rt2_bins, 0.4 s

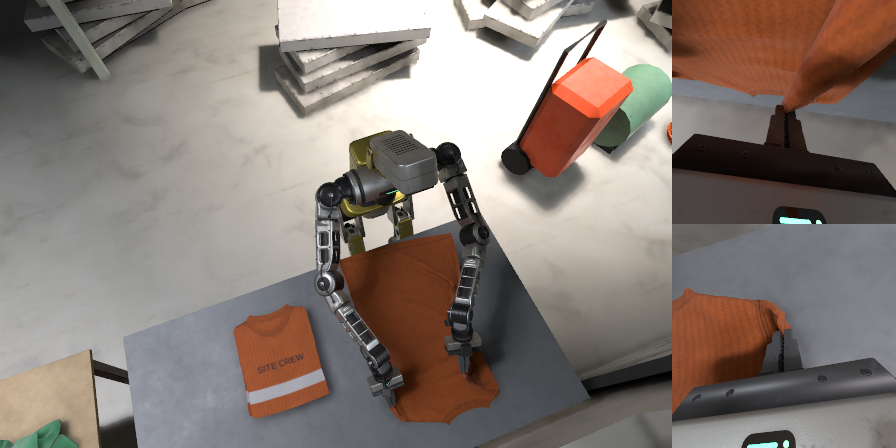R 718 -254 823, 64 0 -77, 0 -100 0, 4. L 709 10 885, 70 -15 -70, 22 98 1, 3. Base. Camera 799 -421 2430, -44 13 -89, 35 94 -4

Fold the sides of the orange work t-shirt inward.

0 128 128 128 128 128 128 255 129 111 100 126 126 125 254 128 128 128
